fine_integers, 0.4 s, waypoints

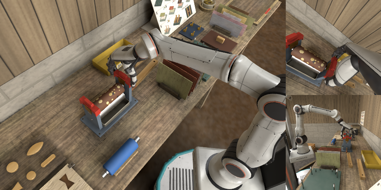R 557 -317 176, -1 1 -100, 82 -57 -1, 96, tips 21 8 177, 33 125 178, 9 125 178, -14 57 93, -30 56 84. Base. Camera 449 299 915, 1 -58 -82, -99 -9 5
55673,-31704,17593,-27767,-14442,89,9573,2113,773,17659,3348,12473,17796,902,12479,17806,-1391,5722,9337,-3036,5556,8421,0,0,0

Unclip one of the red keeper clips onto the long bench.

55650,-31671,17634,-27771,-14447,81,7852,2316,4036,17365,3255,10848,17793,909,10848,17583,-1384,5719,8593,-2938,5694,7755,-1,1,0
